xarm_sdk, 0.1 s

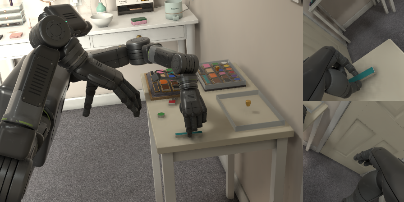R 368 -329 262, 0 0 -100, 100 0 0, 96, tips 15 -12 123, 21 106 124, 4 106 125, -13 107 122, -28 104 102. L 573 -45 16, 0 -2 -100, -8 100 -2, 3, tips 15 -33 125, 16 -57 126, 6 -44 72, -10 -40 64, -21 -39 57. Base. Camera 478 -1168 684, -1 90 -44, 100 -2 -8
right.set_servo_cartesian([368.5, -329.4, 262.5, -179.9, -0.2, 90.0])
right.set_gripper_position(850)
right.move_thumb(14.9, -12.0, 123.1)
right.move_index(21.1, 105.6, 124.2)
right.move_middle(3.9, 106.3, 125.3)
right.move_ring(-12.5, 106.7, 121.6)
right.move_little(-28.2, 104.3, 102.2)
left.set_servo_cartesian([572.7, -44.7, 15.6, -179.0, 0.0, -175.3])
left.set_gripper_position(23)
left.move_thumb(14.6, -32.8, 124.6)
left.move_index(16.5, -57.1, 125.6)
left.move_middle(6.3, -43.6, 71.9)
left.move_ring(-9.6, -40.1, 63.6)
left.move_little(-21.2, -39.1, 57.3)
base.move(0.0, 0.0, 0.0)

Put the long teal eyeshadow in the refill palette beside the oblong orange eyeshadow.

right.set_servo_cartesian([368.6, -329.5, 262.6, -179.9, -0.1, 90.0])
left.set_servo_cartesian([568.3, -27.0, 30.2, -179.1, -0.1, -170.8])
left.set_gripper_position(3)
left.move_thumb(15.7, -43.2, 121.9)
left.move_index(17.2, -47.1, 122.8)
left.move_middle(6.3, -43.6, 68.9)
left.move_ring(-9.6, -40.1, 60.6)
left.move_little(-20.2, -40.1, 54.3)
base.move(0.0, 0.2, 0.0)
